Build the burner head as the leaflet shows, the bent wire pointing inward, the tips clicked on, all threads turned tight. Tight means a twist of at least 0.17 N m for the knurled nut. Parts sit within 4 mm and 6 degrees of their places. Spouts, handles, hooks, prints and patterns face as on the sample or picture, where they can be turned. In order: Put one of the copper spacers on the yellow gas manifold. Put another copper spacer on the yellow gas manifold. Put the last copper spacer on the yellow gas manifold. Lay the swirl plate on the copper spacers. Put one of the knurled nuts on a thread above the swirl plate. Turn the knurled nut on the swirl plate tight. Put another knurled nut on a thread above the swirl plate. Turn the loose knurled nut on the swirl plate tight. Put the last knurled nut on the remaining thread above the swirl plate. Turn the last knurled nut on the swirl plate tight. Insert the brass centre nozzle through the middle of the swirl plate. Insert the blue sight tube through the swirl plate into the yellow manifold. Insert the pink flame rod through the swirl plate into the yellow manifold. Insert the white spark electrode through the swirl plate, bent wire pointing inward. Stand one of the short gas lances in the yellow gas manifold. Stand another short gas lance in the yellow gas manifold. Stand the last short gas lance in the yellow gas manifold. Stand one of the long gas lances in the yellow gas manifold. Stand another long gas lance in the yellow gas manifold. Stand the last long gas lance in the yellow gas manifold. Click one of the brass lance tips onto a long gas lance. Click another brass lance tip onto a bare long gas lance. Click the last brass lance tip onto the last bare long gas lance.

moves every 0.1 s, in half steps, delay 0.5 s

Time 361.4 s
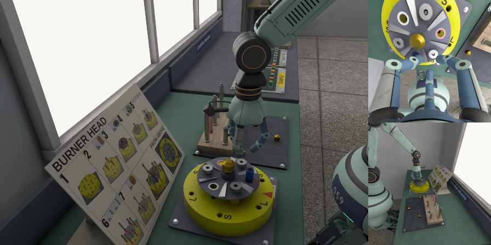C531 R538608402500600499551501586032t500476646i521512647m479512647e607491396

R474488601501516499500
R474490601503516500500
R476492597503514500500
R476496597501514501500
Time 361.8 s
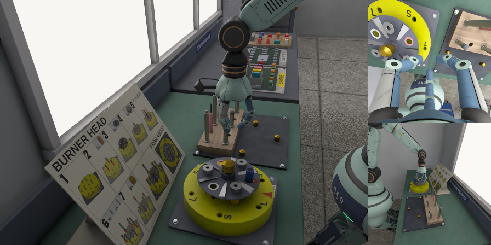C531 R533604424500600499560501580032t500476646i521512647m479512647e603492401

R477504593501514501500
R479512583503512500500
R484518565501510499500
R489524538500508500500
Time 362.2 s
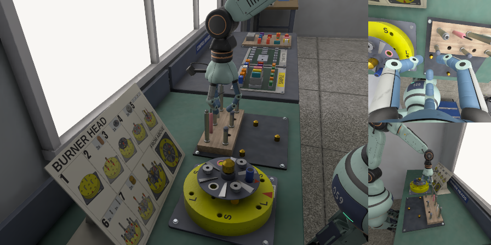C531 R528602446500600499569500572032t500476646i521512647m479512647e596497409

R495520518501504501500
hold
hold
hold
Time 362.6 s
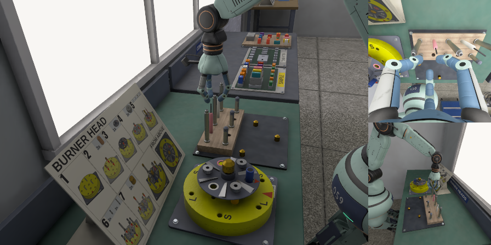C531 R524604464501600499575500566032t500476646i521512647m479512647e588503419

hold
R499514499
R500528497
R501542499
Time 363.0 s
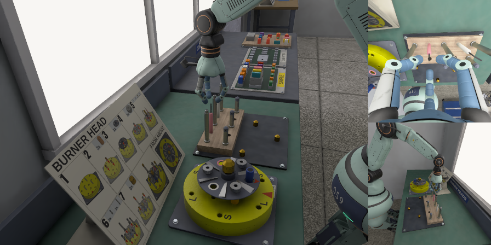C531 R524607466500600500577500564032t500476646i521512647m479512647e587504421

R500550500
R500552500
R500550500
R500540500
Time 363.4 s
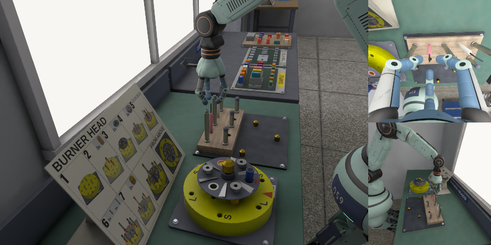C531 R523610466500600500577500564032t500476646i521512647m479512647e586505421

R500528500
R500512500
hold
hold
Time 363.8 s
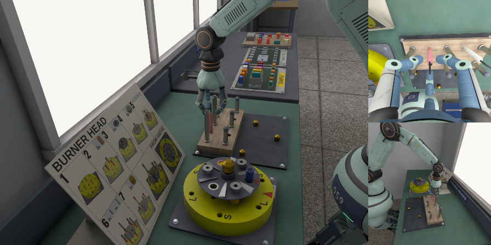C531 R524620466500600500577500564032t500476646i521512647m479512647e582508423

Rt500505501i495497500m506497500
Rt500511501i490494500m510494500
Rt500511500
Rt500508497i489494495m511493495
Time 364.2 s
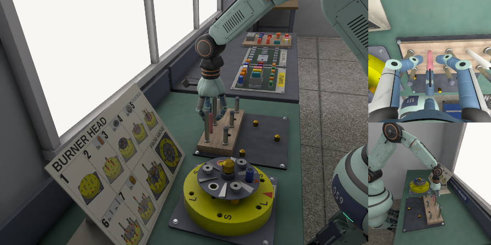C531 R524624466500600500577500564032t500476646i521512647m479512647e581510424

Rt500503499i497498499m503498499
Rt500508496i490495494m510495494
Rt500514493i484491490m517491490
Rt500521488i475486482m526486481
R500498500
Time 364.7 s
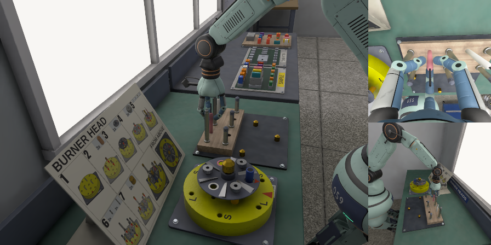C531 R524624466500600500577500564013t500486647i513507647m487507647e581510424

R500484500m523486483
R500468500t500517490i476488484m522485484
R500456500i477489485m521486485
R500446500t500516491m520486485
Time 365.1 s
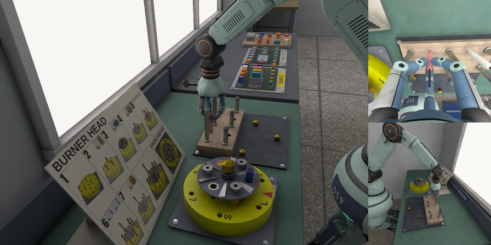C531 R524624466500600500577500564009t500488646i511506646m489506646e581510424

R500428500i478490486
R501412499m519486486
R501400499
R500398494t500515491
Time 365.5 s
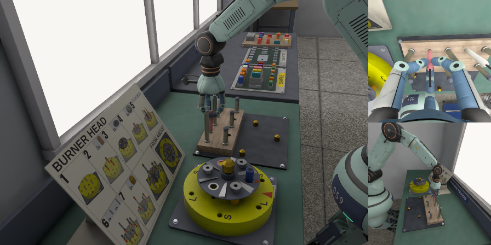C531 R524620466500600500577500564008t500489645i511505645m491507646e583507423

R501402475
R503418448
R504454419
R506492401
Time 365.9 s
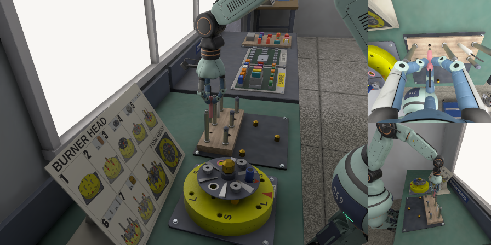C531 R524603466500600500577500564008t500489645i511505646m490506646e589502419

R506514395
R505520394
R506522395
R508522394
